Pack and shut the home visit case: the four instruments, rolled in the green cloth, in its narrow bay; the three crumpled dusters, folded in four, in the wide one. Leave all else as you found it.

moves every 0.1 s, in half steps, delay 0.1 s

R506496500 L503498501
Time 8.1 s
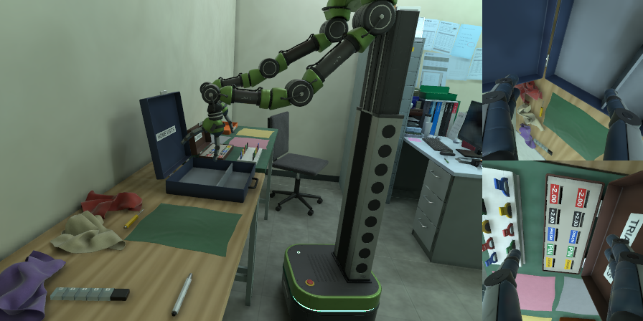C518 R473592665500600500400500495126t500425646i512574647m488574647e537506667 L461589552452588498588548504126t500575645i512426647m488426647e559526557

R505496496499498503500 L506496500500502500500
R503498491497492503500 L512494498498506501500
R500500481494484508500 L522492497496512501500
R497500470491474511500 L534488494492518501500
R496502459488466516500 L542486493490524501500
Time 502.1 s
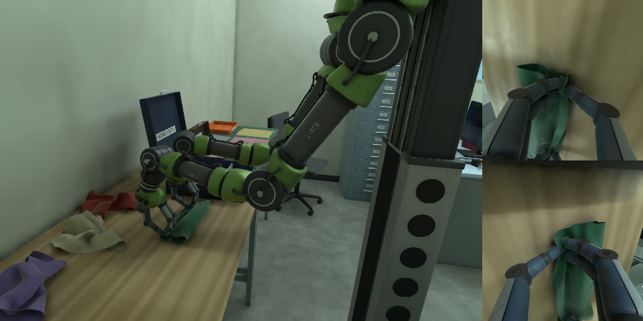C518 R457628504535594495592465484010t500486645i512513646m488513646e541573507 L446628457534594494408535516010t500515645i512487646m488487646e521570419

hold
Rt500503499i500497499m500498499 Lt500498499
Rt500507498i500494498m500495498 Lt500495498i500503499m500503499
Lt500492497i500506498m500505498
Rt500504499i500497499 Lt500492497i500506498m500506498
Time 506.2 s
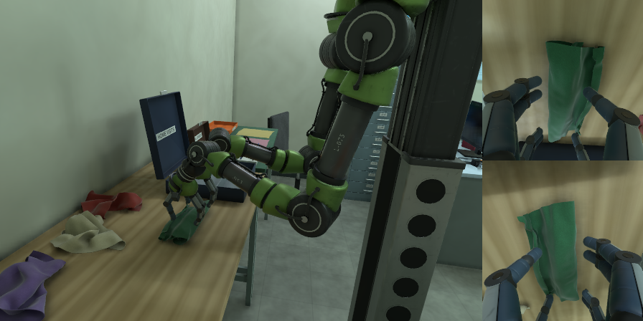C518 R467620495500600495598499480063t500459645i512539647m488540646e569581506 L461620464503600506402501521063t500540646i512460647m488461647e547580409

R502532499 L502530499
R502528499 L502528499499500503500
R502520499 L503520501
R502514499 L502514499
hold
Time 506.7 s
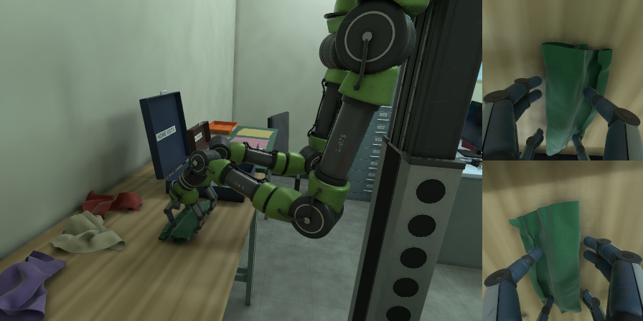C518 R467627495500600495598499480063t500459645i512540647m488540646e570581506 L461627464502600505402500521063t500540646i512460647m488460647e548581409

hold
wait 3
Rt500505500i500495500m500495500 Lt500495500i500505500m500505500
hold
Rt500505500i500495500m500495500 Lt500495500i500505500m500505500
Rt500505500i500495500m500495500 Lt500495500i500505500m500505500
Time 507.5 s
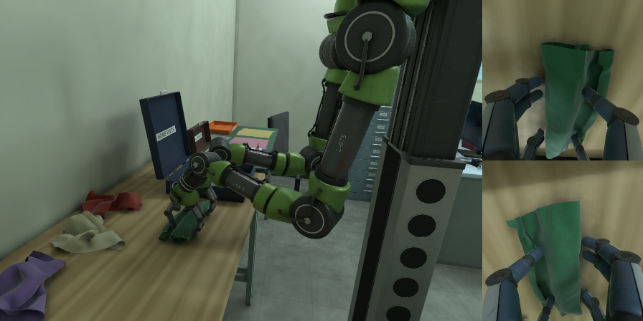C518 R467628495500600495598499480058t500462645i512537647m488537647e570581506 L461628464501600505402500521057t500538646i512463647m488463647e549581408

Rt500505500i500495500m500495500 Lt500495500i500505500m500505500
Rt500505500i500495500m500495500 Lt500495500i500505500m500505500
Rt500505500i500495500m500495500 Lt500494500i500505500m500505500
Rt500505500i500494500m500495500 Lt500494500i500506500m500505500
Rt500505500i500494500m500495500 Lt500494500i500506500m500505500
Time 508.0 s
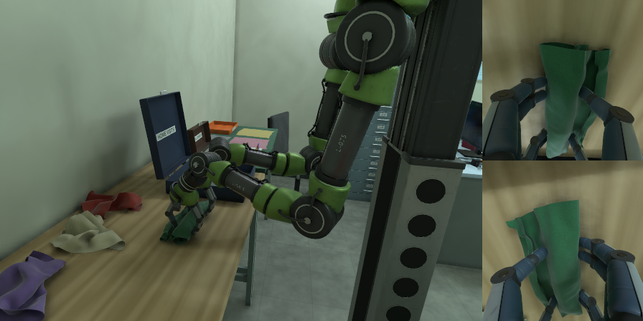C518 R467628495500600495598499480045t500469646i512531647m488531647e570581506 L461628464501600505402500521044t500531646i512470647m488470647e549581408

Rt500505500i500494500m500495500 Lt500494500i500506500m500505500
Rt500505500i500494500m500495500 Lt500494500i500506500m500505500
Rt500505500i500494500m500495500 Lt500494500i500506500m500505500
Rt500505500i500494500m500495500 Lt500494500i500506500m500505500
Rt500505500i500494500m500495500 Lt500494500i500506500m500505500
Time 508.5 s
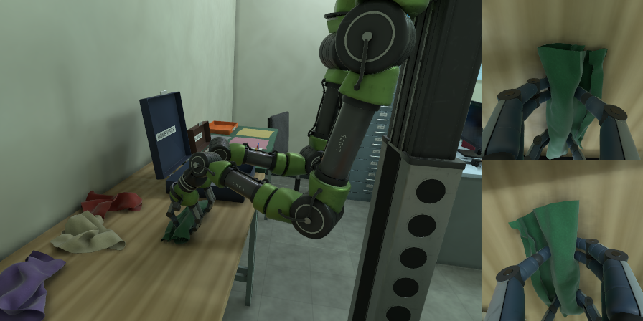C518 R467628495500600495598499480030t500476646i512523647m488524647e570581506 L461628464501600505402500521028t500523646i512477647m488477647e549581408

Rt500506500i500493499m500495500 Lt500495499i500507499m500506500
Rt500502500i500492499m500494500 Lt500497499i500508499
Ri500496499m500493499 Li500504498m500507499
Rt500502499m500493499 Lm500508499
Rm500492499 Lm500508499
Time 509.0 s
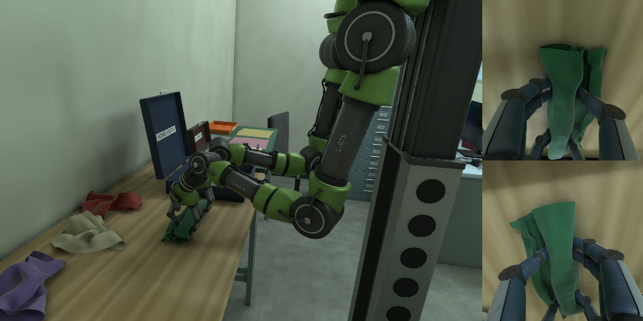C518 R467628495500600495598499480028t500475647i512520648m488521648e570581506 L461628464501600505402500521027t500523647i512479648m488479648e549581408

Rt500506498i500495498m500496498 Lt500493498i500505499m500505498
Rt500513496i500491497m500491497 Lt500487495i500509497m500509496
Rt500519493i500487495m500487495 Lt500481493i500514496m500514494
Rt500521493i500485495m500485495 Lt500479492i500515495m500516494
Rt500520493
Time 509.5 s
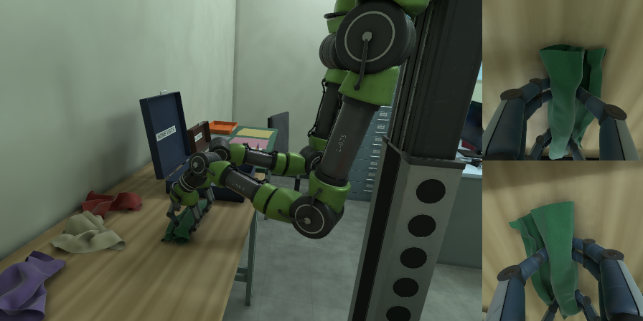C518 R467628495500600495598499480027t500476646i512519647m488520647e570581506 L461628464501600505402500521025t500523646i512480647m488479647e549581408

hold
hold
hold
Lt500481493
hold
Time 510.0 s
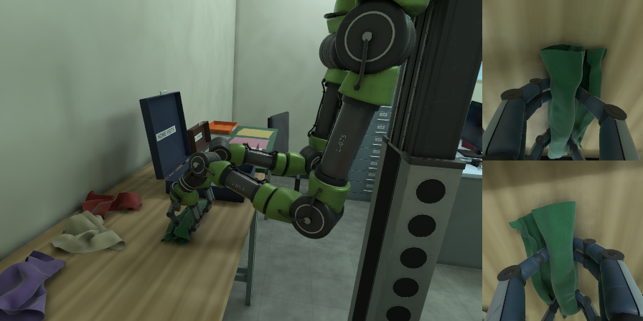C518 R467628495500600495598499480026t500477646i512520647m488520648e570581506 L461627464501600505402500521026t500523646i512481647m488479647e549581408

hold
hold
hold
hold
hold
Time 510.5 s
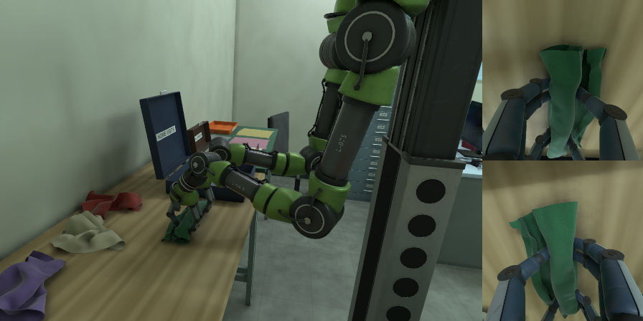C518 R467628495500600495598499480026t500477646i512520647m488520648e570581506 L461627464501600505402500521025t500523646i512481647m488479647e549581408

hold
hold
hold
hold
hold
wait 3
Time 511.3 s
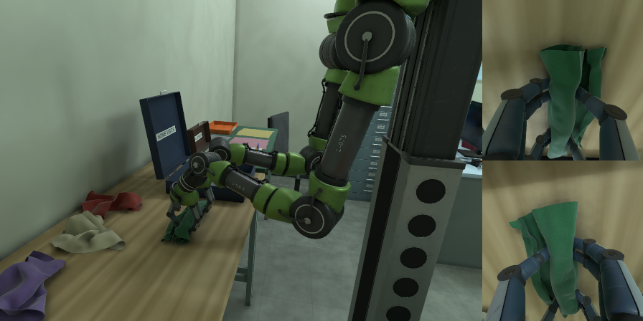C518 R467628494500600495598499480026t500477646i512520647m488520648e570581506 L461628464501600505402500521025t500523646i512481647m488479647e549581408

hold
hold
hold
hold
hold
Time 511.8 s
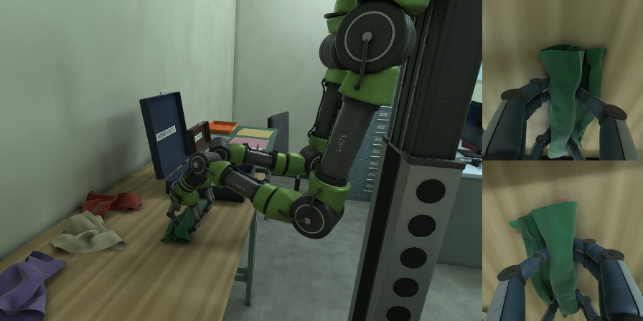C518 R467628494500600495598499480026t500477646i512520647m488520648e570581506 L461627464501600505402500521025t500522646i512481647m488479647e549581408

hold
hold
hold
R503498501
R503494501 L502496499
R503490501 L502490499
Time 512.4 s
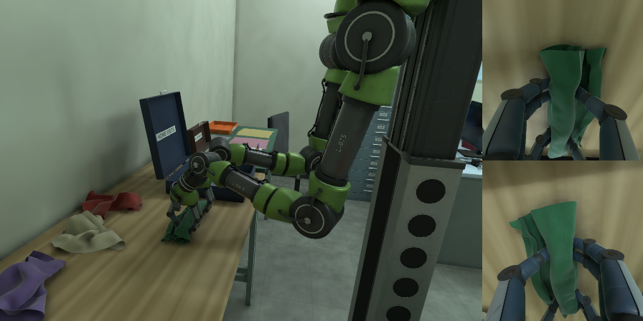C518 R467627494500600495598499480026t500477646i512520647m488520648e570581506 L461627464501600505402500521025t500523646i512481647m488479647e549581408

R504486501 L504486499
R504482501 L503480497
R506478500 L505478496
R506476500 L505476496
R506476500 L506476498
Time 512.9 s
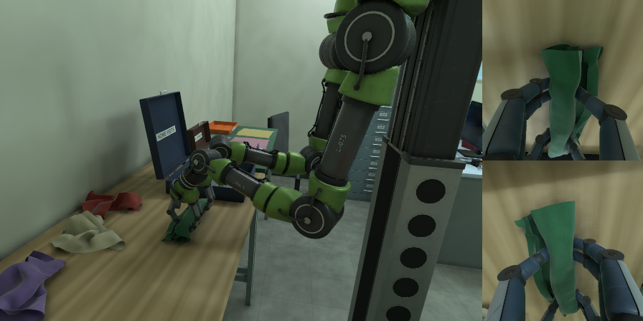C518 R468625494500600495598499480026t500477646i512520647m488520648e570581506 L461625464501600505402500521025t500523646i512481647m488479647e549581408

R504476501 L506476498
R504474501 L506476498
R504476501 L505478496
R504478501 L505480496
R504484501 L503484497
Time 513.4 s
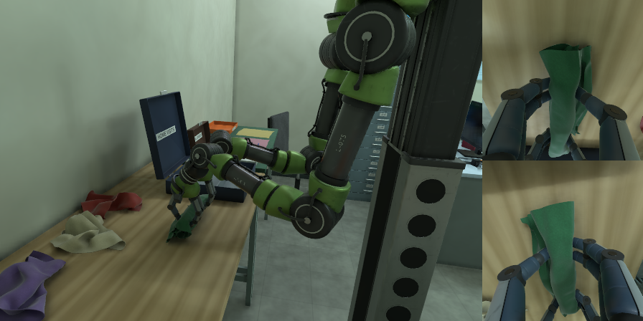C518 R468621494500600495598499480026t500477646i512520647m488520648e570581506 L462621464501600505402500521025t500523646i512481647m488479647e549581408

R503488501 L503488497
R503492501
hold
hold
hold
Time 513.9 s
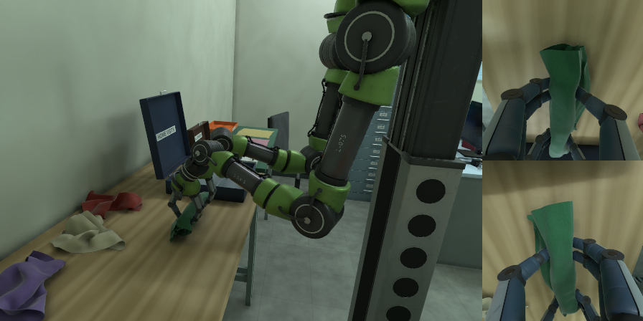C518 R469619494500600495598499480026t500477646i512520647m488520648e570581506 L463619463501600505402500521025t500523646i512481647m488479647e549581409

hold
hold
hold
hold
hold
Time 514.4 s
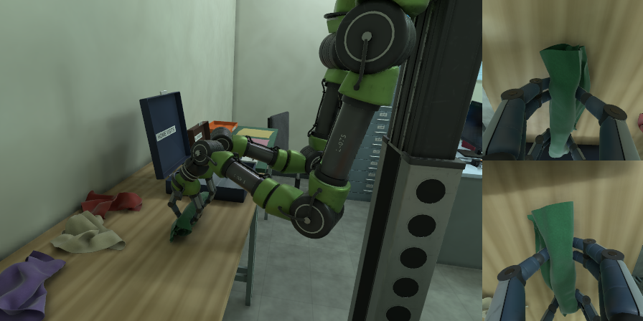C518 R469619494500600495598499480026t500477646i512520647m488520648e570581506 L463619463501600505402500521025t500523646i512481647m488479647e549581409

hold
hold
hold
hold
hold
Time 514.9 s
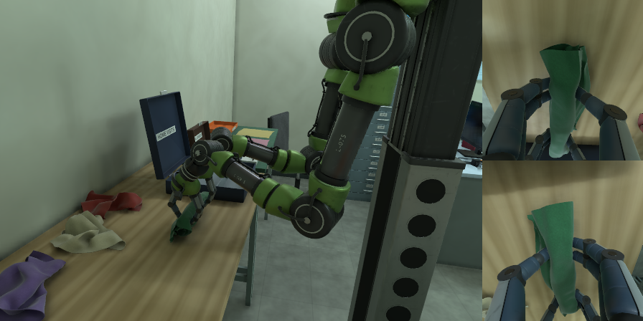C518 R469619494500600495598499480026t500477646i512520647m488520648e570581506 L463619463501600505402500521025t500523646i512481647m488479647e549581409

hold
hold
hold
hold
hold
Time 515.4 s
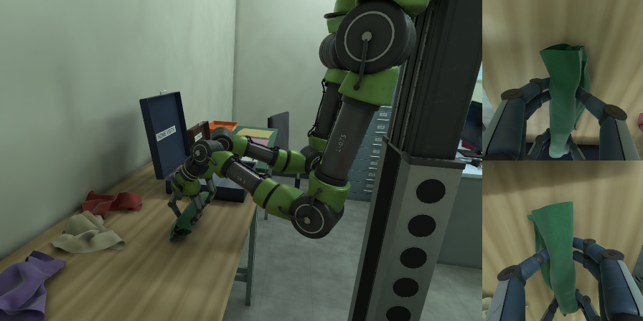C518 R469619494500600495598499480026t500477646i512520647m488520648e570581506 L463619463501600505402500521025t500523646i512481647m488479647e549581409

R503494501 L502494499
R503490503 L504490499
R505482503 L506482500
R508474504 L508474499
R509464503 L511466501
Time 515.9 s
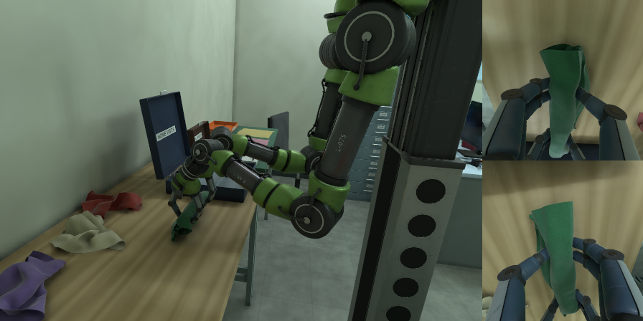C518 R469618494500600495598499480026t500477646i512520647m488520648e570581506 L463618464501600505402500521025t500523646i512481647m488479647e549581409

R512458505 L511458501
R512456505 L511456503
R512454505 L511454503
R512454505 L511454503
R512454505 L511454501
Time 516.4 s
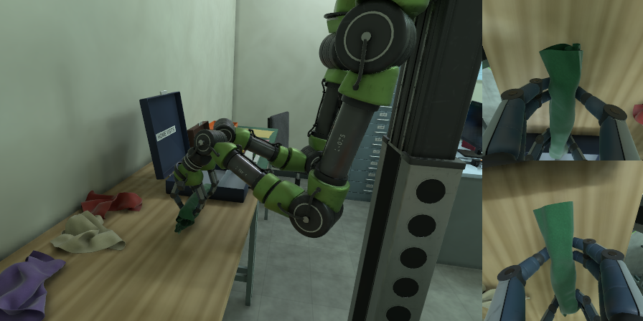C518 R471610495500600495598499480026t500477646i512520647m488520648e569581506 L465609464501600506402500521025t500523646i512481647m488479647e548580410

R514454504 L513456502
R516456505 L518458503
R521460506501500502500 L522460503499498503500
R525462507501500504500 L527462504
R532466509502500506500 L529466505499500504500
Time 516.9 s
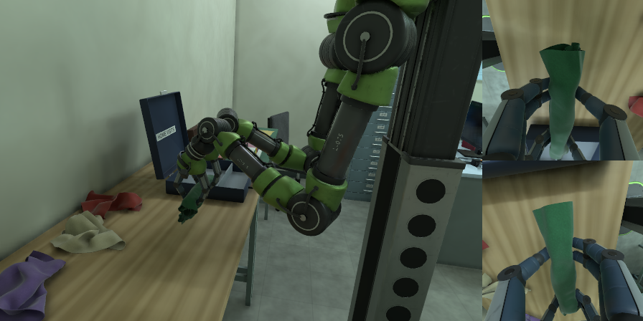C518 R473602496499600495598500480026t500477646i512520647m488520648e569581506 L467602465501600505402500521025t500523646i512481647m488479647e547580410

R535468510502502506500 L534468508501500504500
R537470509502502506500 L536470507502500506500
R537470509502502506500 L536472507502500506500
R535472510502500506500 L534474508
R530474509502500506500 L529476505501500504500
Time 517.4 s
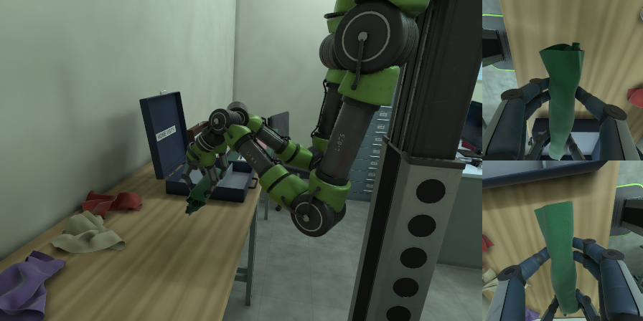C518 R480595498495600496598504480026t500477646i512520647m488520648e576582507 L474595467497600506402496521025t500523646i512481647m488479647e550581410

R523480507 L525480505
R516486505 L518486503501498502500
hold
hold
hold
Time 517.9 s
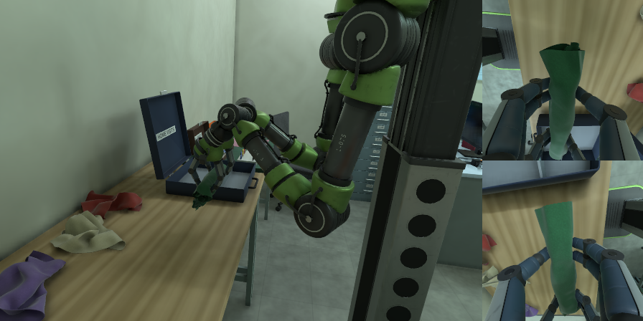C518 R484592499493600497598506480026t500477646i512520647m488520648e578582507 L477592468495600507402494520025t500523646i512481647m488479647e552581409

hold
hold
hold
hold
hold
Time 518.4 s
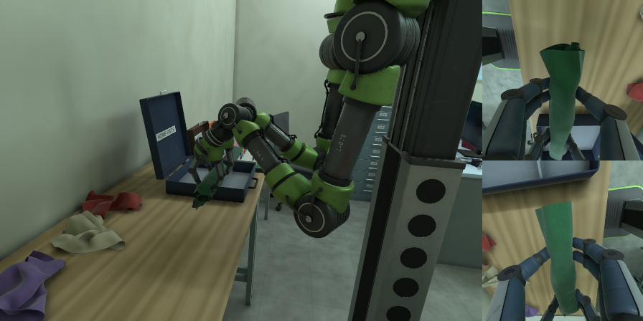C518 R484592499493600497598506480026t500477646i512520647m488520648e578582507 L477592468495600507402494520025t500523646i512481647m488479647e552581409

hold
hold
hold
hold
hold
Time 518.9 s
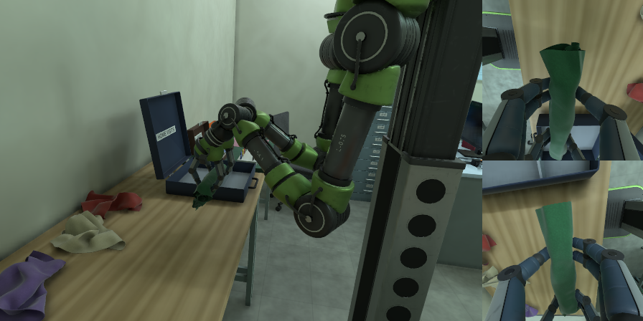C518 R484592499493600497598506480026t500477646i512520647m488520648e578582507 L477592468495600507402494520025t500523646i512481647m488479647e552581409

hold
hold
hold
hold
hold
hold
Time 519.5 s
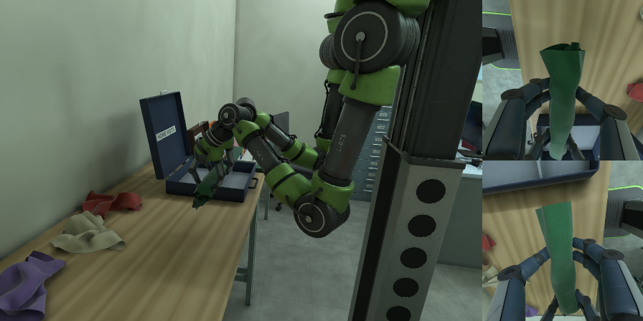C518 R484592499493600497598506480026t500477646i512520647m488520648e578582507 L477592468495600507402494520025t500523646i512481647m488479647e552581409

hold
B500499500
B500497500
B500496500
B500495500
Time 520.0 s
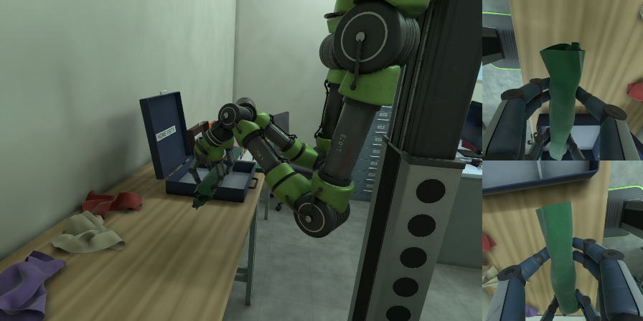C518 R484592499493600497598506480026t500477646i512520647m488520648e578582508 L478592469495600507402494520025t500523646i512481647m488479647e552581410

B500494500
B500492500
B500492500
B500491500
B500490500
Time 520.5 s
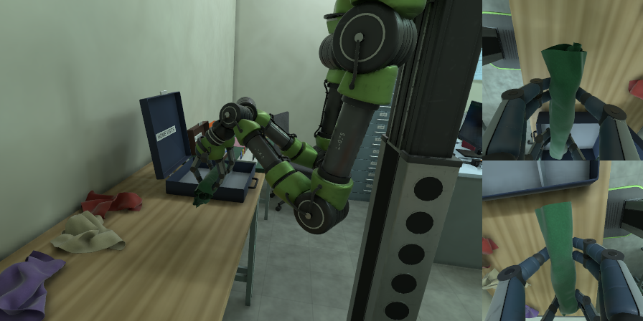C518 R484592503493600497598506480026t500477646i512521648m488521648e579582511 L478592472495600507402494520024t500522646i512481647m488479647e552581413

B500489500
B500489500
B500489500
B500489500
B500489500
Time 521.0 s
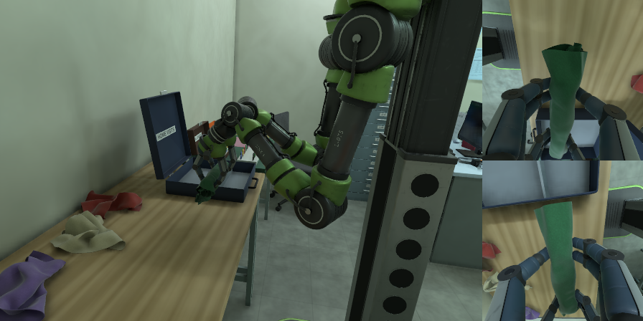C518 R485592509493600497598506480026t500477646i512521648m488521648e580582518 L479592478495600507402494520024t500522646i512481647m488479647e553581419

B500489501
B500489501
B500490500
B500490500
B500491500
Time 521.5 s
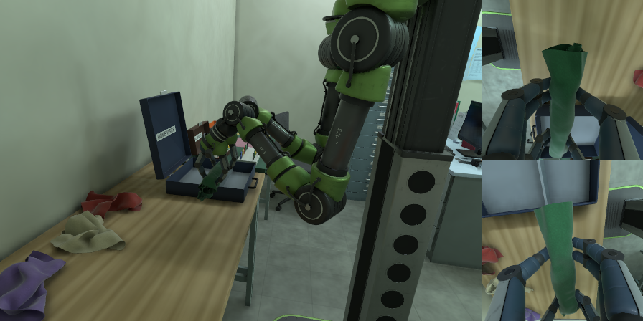C518 R486592514493600497598506480026t500477646i512521648m488521648e581582522 L480592483495600507402494520024t500522646i512481647m488479647e554581424

B500492500
B500494500
B500494500
B500495500
hold
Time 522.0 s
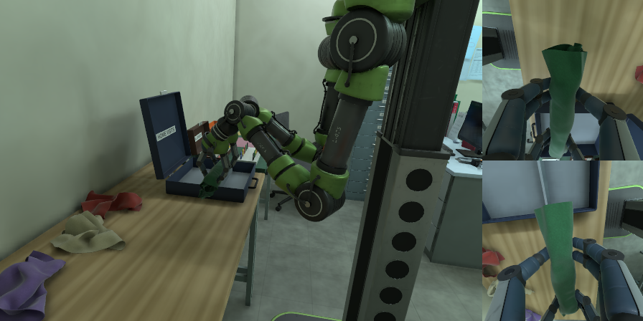C518 R487592517493600497598506480026t500477646i512521648m488521648e581582526 L481592487495600507402494520024t500522646i512481647m488479647e555581428

B500498500
hold
hold
B500499500
B500497500
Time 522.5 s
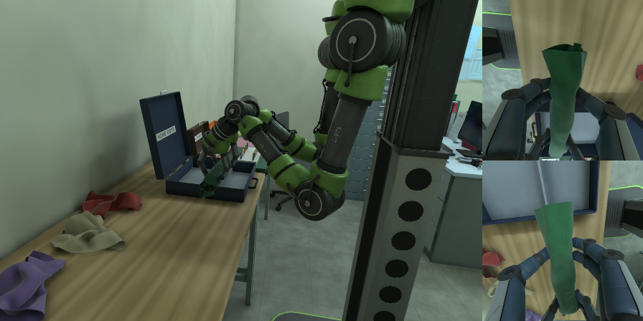C518 R487592518493600497598506480026t500477646i512521648m488521648e582582527 L481592487495600507402494520024t500522646i512481647m488479647e555581429

B500495500
B500494500
R503498501 B500493500
B500492500
B500491500
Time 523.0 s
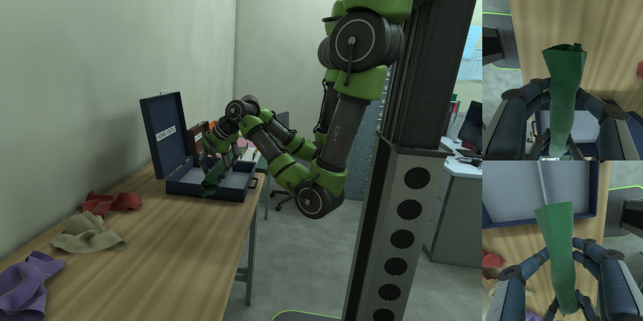C518 R487592521493600497598506480026t500477646i512521648m488521648e582582529 L481592490495600507402494520024t500522646i512481647m488479647e555581431

B500490500
Rm500484494 B500490500
B500489500
B500489500
B500488501
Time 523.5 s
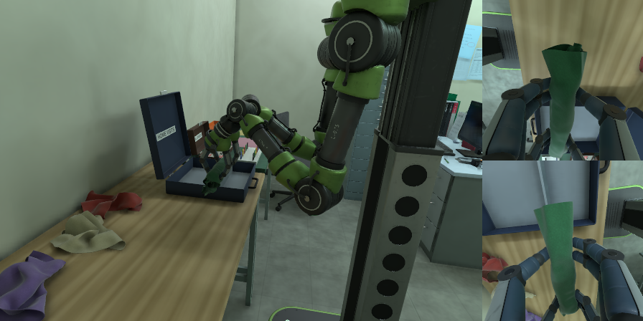C518 R488592526493600497598506480026t500477646i512521648m488521648e583582534 L482592495495600507402494520024t500522646i512481647m488479647e556581436

B500489501
B500489500
B500490500
B500490500
B500490500
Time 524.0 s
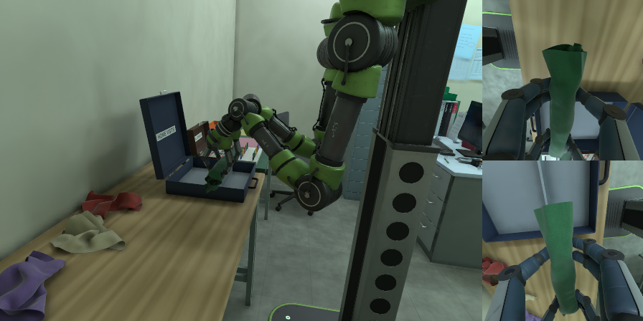C518 R489592532493600497598506480026t500477646i512521648m488521648e584582541 L483592501495600507402494520024t500522646i512481647m488479647e557581442

B500491500
B500492500
B500493500
B500494500
B500495500
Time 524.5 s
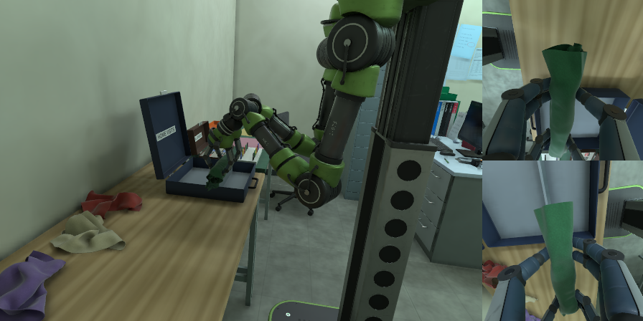C518 R490592536493600497598506480026t500477646i512521648m488521648e584582544 L484592505495600507402494520024t500522646i512481647m488479647e558581446

hold
B500498500
hold
B500499500
B500498500
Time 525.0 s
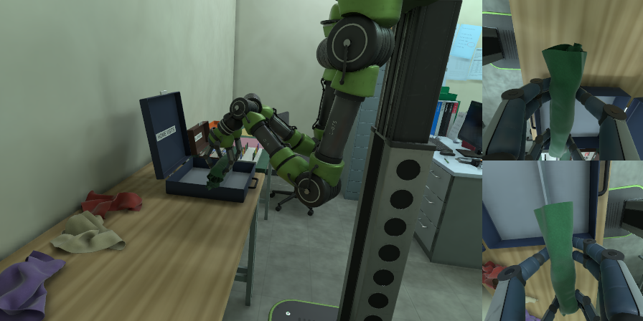C518 R490592537493600497598506480026t500477646i512521648m488521648e585582545 L484592506495600507402494520024t500522646i512481647m488479647e558581447

B500497500
B500495500
B500494500
B500493500
B500492500
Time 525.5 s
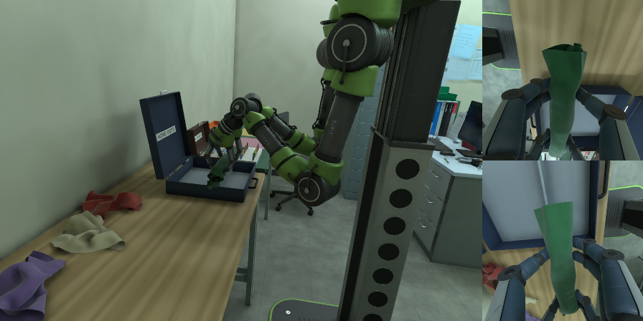C518 R490592539493600497598506480026t500477646i512521648m488521648e585582547 L484592508495600507402494520024t500522646i512481647m488479647e559581449

B500491500
B500490500
B500490500
B500489500
B500489500
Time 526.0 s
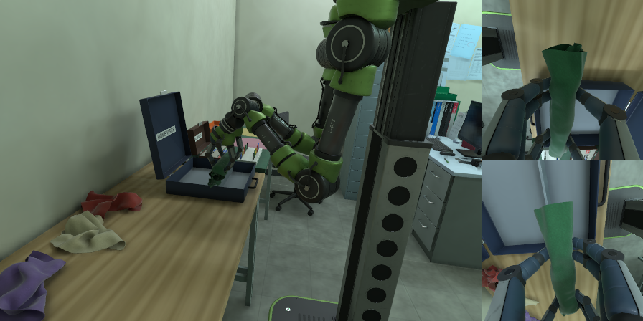C518 R491592544493600497598506480026t500477646i512521648m488521648e586582552 L485592513495600507402494520024t500522646i512481647m488479647e559581454

B500489500
B500489501
B500489501
B500489500
B500490500
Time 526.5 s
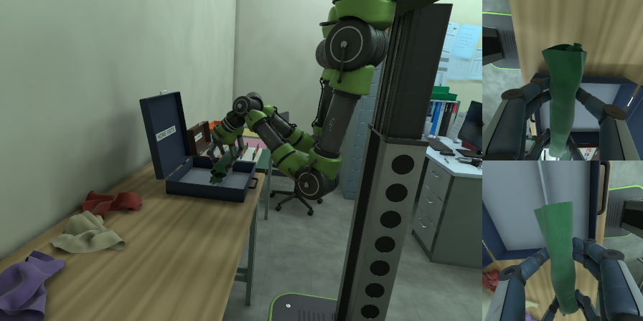C518 R492592549493600497598506480026t500477646i512521648m488521648e587582557 L486592518495600507402494520024t500522646i512481647m488479647e560581459

B501490500
B501491500
B500492500
B499493500
B500494500
